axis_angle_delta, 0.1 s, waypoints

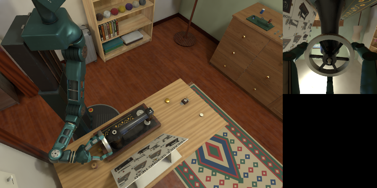R 185 -389 199, 87 49 1, -42 75 50, 128, tips 0 -73 153, 62 36 154, -62 36 154. Base. Camera 342 -680 1113, 8 54 -84, 100 -10 3

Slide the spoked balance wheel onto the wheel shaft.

position: 0.3 0.2 0.1; rotation: 0.37 -0.92 0.17 0.2; gripper: 11.3; thumb: 0.0 0.8 0.1; index: -1.1 -0.7 0.2; middle: 1.1 -0.8 0.2
base: 0.0 0.0 0.1
